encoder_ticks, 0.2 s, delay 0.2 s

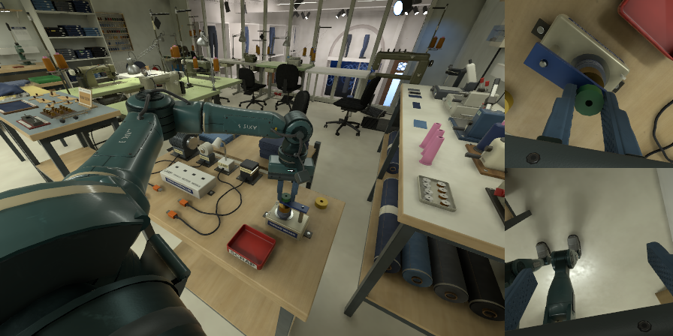R joints -26 120 24 118 -69 73 -142, 379 -332 181, 0 0 -100, 0 -100 0, 110. L joints 99 53 -103 101 -86 84 82, 466 264 116, -1 1 -100, -57 82 1, 26. Torso joints 438. Base. Head 42 35. Camera 95 59 503, 61 55 -57, 67 -74 0
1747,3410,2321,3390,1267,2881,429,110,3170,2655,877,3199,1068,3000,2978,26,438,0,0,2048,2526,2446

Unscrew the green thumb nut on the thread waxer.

1747,3408,2320,3391,1265,2881,429,110,3183,2651,866,3200,1074,2998,3604,0,439,0,0,2048,2525,2446
